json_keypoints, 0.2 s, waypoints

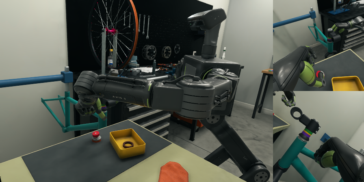R 526 -92 17, 62 35 -70, 61 33 72, 0, tips 14 41 124, 21 51 126, 4 50 125, -12 51 122, -28 53 109. L 513 221 105, -33 -30 -90, -63 78 -3, 30, tips 17 -16 107, 16 -78 108, 6 -44 75, -10 -40 66, -22 -39 60. Base. Camera 414 896 414, -6 -96 -28, -100 4 6
{"right": {"points": [451.1, -134.8, 100.9, 520.0, -95.5, 10.2, 532.2, -88.9, 24.6], "thumb": [14.4, 41.5, 123.6], "index": [21.5, 51.0, 125.6], "middle": [4.3, 50.0, 125.1], "ring": [-12.3, 51.1, 121.8], "little": [-27.8, 52.8, 109.4]}, "left": {"points": [552.1, 256.8, 212.7, 497.3, 240.2, 104.4, 528.4, 201.4, 106.0], "thumb": [16.5, -16.0, 107.2], "index": [16.3, -77.9, 107.8], "middle": [6.1, -43.5, 74.5], "ring": [-10.1, -40.4, 66.1], "little": [-21.6, -39.3, 59.8]}, "base": [0.0, 0.0, 0.000]}

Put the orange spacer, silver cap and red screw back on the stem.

{"right": {"points": [451.0, -135.1, 101.1, 519.9, -95.7, 10.5, 532.1, -89.1, 24.9], "thumb": [14.6, 43.6, 123.0], "index": [20.7, 48.1, 124.6], "middle": [4.4, 49.4, 124.7], "ring": [-12.3, 51.2, 121.8], "little": [-27.6, 53.5, 109.4]}, "left": {"points": [555.1, 262.3, 172.9, 498.6, 247.8, 65.1, 527.5, 207.3, 66.9], "thumb": [16.4, -15.8, 107.3], "index": [16.3, -78.0, 107.8], "middle": [6.1, -43.5, 74.6], "ring": [-9.8, -40.3, 66.6], "little": [-21.4, -39.3, 59.9]}, "base": [-0.2, -0.1, 0.000]}
